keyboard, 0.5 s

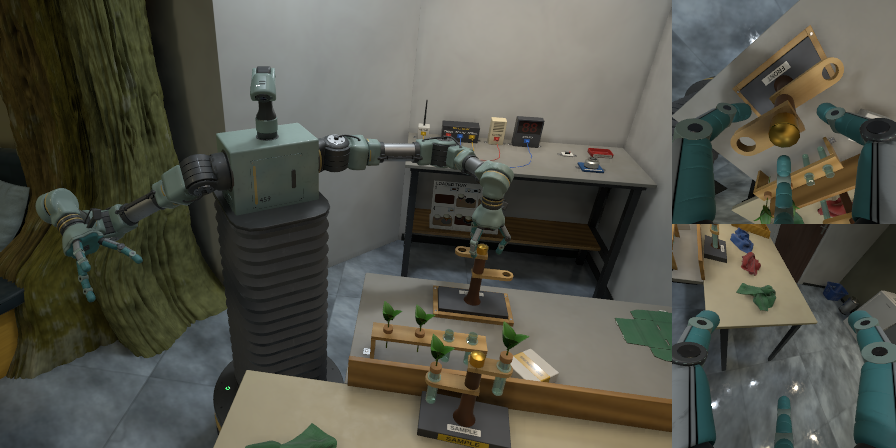R -541 704 951, 66 45 -61, -70 6 -71, 142, tips 0 -82 147, 71 41 147, -71 41 147. L 471 821 1277, 0 100 0, 97 0 -26, 80, tips 0 48 146, 41 -24 147, -41 -24 146. Base. Camera 1058, 1 50 86, 100 -2 0

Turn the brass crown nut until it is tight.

L> f13 w1 q22
